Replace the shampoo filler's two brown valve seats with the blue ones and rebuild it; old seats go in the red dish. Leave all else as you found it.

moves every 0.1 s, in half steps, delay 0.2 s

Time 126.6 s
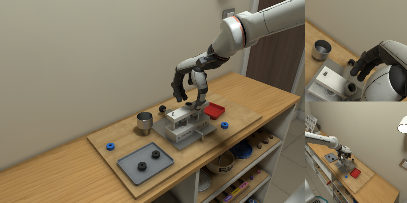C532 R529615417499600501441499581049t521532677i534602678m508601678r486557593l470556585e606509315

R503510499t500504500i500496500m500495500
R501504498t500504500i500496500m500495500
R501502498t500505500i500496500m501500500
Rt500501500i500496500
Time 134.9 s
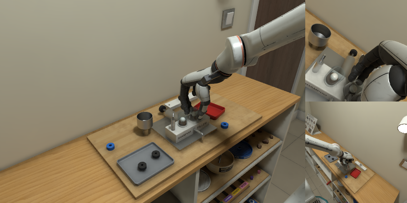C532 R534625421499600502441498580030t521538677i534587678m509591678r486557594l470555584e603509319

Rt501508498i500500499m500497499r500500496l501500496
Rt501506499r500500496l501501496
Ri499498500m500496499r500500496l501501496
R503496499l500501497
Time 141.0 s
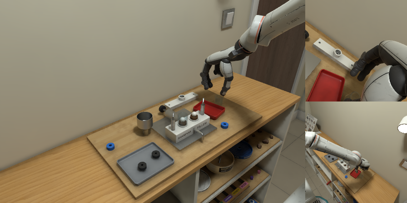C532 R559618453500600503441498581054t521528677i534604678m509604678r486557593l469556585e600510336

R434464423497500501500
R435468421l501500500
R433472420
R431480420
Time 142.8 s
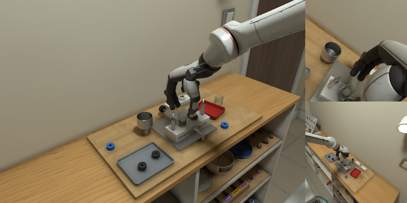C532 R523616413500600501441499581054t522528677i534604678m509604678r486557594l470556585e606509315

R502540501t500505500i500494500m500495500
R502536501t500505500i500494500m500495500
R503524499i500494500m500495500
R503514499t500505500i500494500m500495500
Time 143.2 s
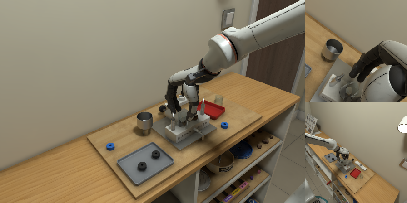C532 R523623413500600501441499580041t522535677i534596678m509598678r486557594l470556585e604509318

R502506501t500505500i500494500m500495500
Rt499505500i500494500m500495500
Rt499501500i500494500m500495500
Rt500502499i500498499m500499499
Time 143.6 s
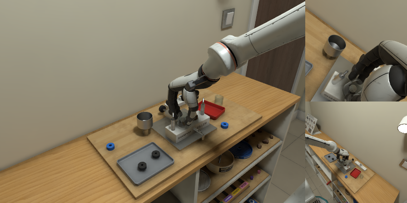C532 R523625413500600501441499581030t522539677i534590678m509592678r486557594l470556585e603509319

Rt501507498i499498499m500499499r500500498l500500498
Rt501510498m500499499r500500496l500500496
Rt501508498i499497499m500497499r500500496l501500496
Rt501507499r500500496l501501496
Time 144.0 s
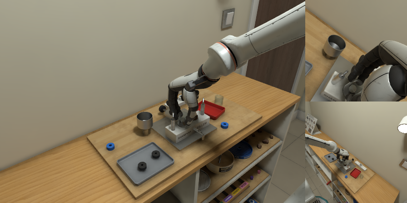C532 R523625413500600501441499581028t521541677i534588678m509592678r486557592l470556583e603509319

Ri500496499r500500496l501501496
Rr500500496
Rr499501496l500501497
hold
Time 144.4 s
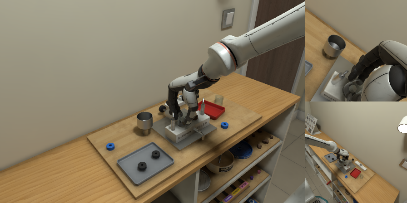C532 R523625413500600501441499581028t522541677i534588678m509592678r486557587l470557578e603509319

Ri499496499r499501497l500501497
hold
Rr500502498
hold
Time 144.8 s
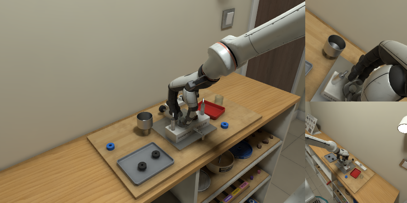C532 R523625413500600501441499581028t522541677i534588678m509592678r486559582l469558574e603509319

hold
R502496501
R502492501
R503486499
R503480499
R500472500
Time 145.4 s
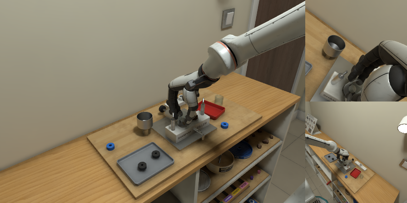C532 R523624413500600501441499580028t522541677i534588678m509592678r486560582l469558574e603508318

R500468500
R503466499
R500464500
R483460502
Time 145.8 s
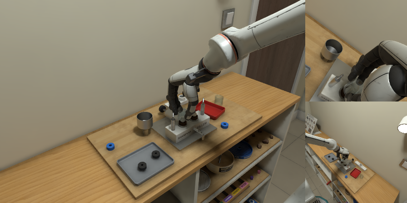C532 R523618413500600502441498581028t522541677i534588678m509592678r486560582l469558574e606509316

R464460504
R444462505
R427468505
R418476507
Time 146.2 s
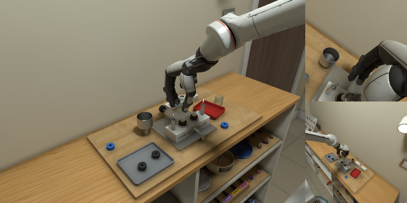C532 R516609414500600501441499581028t522541677i534588678m509592678r486560582l469558574e604508317

R416484506
R416496506
R415506508
R419520508499500502500
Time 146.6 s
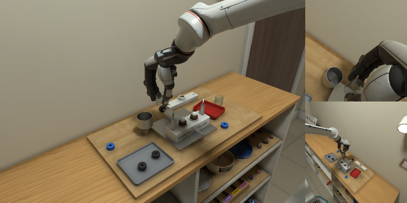C532 R497605416500600501441499581028t522541677i534588678m509592678r486560582l469558574e594509326

R425532506
R435548505
R446562504
R460572504
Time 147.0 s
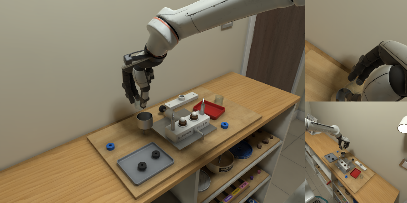C532 R480612417501600500441500581028t522541677i534588678m509592678r486560582l469558574e581513335

R473576504
R486570502
R496556500
R503538499
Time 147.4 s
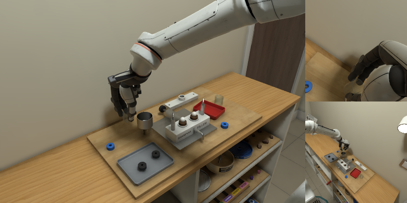C532 R473627418501600500441500581028t522541677i534588678m509592678r486560582l469558574e572518341

R504526500
R504520500
R503520499
R503516499
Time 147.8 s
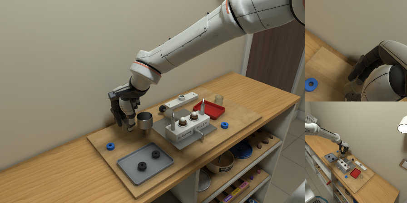C532 R472636418500600500441500581028t522541677i534588678m509592678r486560582l469558574e569519342

R502510501
hold
hold
hold
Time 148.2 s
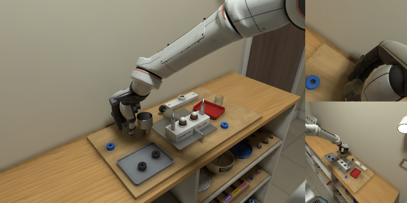C532 R472639418500600501441499581028t522541677i534588678m509591678r486560582l469558574e568520343

R503498499
hold
Rt501503499i500498499m500498499
Rt501500500i500500501m500499500
Rt500499500i500501500m500501500
Rt500499500i500502500m500502500
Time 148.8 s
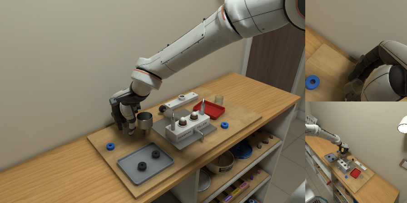C532 R472639418500600501441499581029t522540677i534588678m509591678r486560582l469558574e568520343

Rt499498500i500503499m500503500
R503496499t500497500i500503500m500503500
R503492499t500493500i500510500m500508500r500499503l500498503
R503488499t500490500i500514500m500511500l500498505
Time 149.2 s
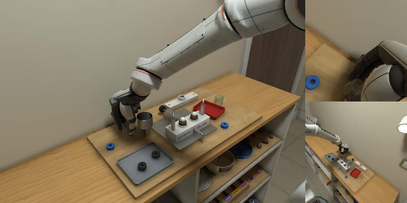C532 R472638418500600501441499581035t522537677i534592678m509595678r486560582l469558574e568520343

R503482499m500508500r500498508l500499504
R503472499m500504500
R503464499i499501500r500499506l501500502
R503458499l501500502
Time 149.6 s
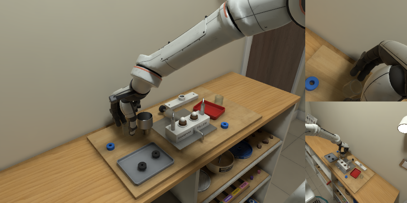C532 R472635418500600501441499581055t522528677i534605678m509604678r486557589l469556579e570519342

R512448499500496500500r500500503l500500502
R526438498500490500500l500500502
R547434497500484500500l500500502
R571436494498482499500r500500501l501500502
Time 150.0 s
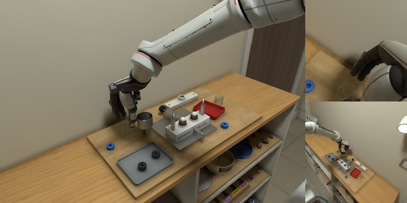C532 R475624418499600501438499578056t522528677i533605678m509605678r486557593l469556581e575516339

R587444493498480499500l501500502
R597452491500480500500
R603464492500480500500l500499501
R606474491498480499500
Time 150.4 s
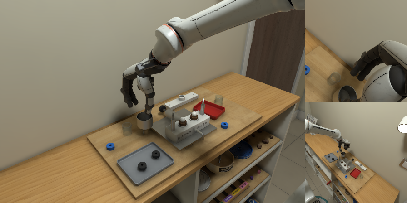C532 R492612417499600502427498568056t522528677i533605678m509605678r486557594l470556584e591510330

R607490492498480499500
R606508491498480499500
R592528491496480498500
R564542495497484496500
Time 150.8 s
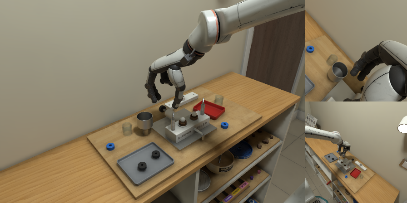C532 R517610414498600502417497555056t522528677i533605678m509605678r486557594l469555584e602509320

R537546499499488497500
R516538499
R507524499498496499500
hold
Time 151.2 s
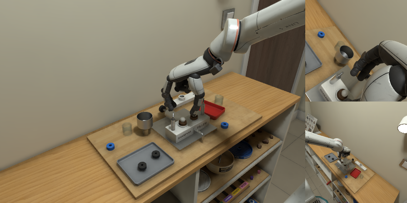C532 R524618414499600502413498548056t522528677i533605678m509605678r486557594l469555584e602509320

hold
R503500499
hold
R501510498t500506500i500495500m500495500
R501530498
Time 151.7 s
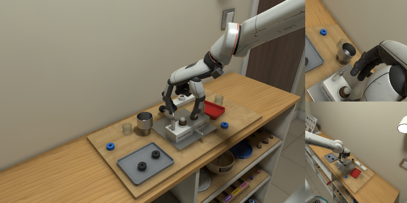C532 R524619414499600501412498548056t522528677i533605678m509605678r486557594l469555584e602509321

R503540499t499506500i500495500m500495500
R503536499t499505500i500495500m500495500
R502524501t500505500i500495500m500495500
R501514498t500505500i500495500m500495500
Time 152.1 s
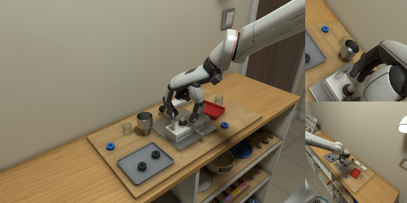C532 R524626414499600501412499548044t521534677i533599678m509599678r486557594l469555584e600509325

R501508498t500505500i500495500m500495500
Rt500505500i500495500m500495500
Rt500506500i500495500m500495500
Rt500506499i500495500m500495500
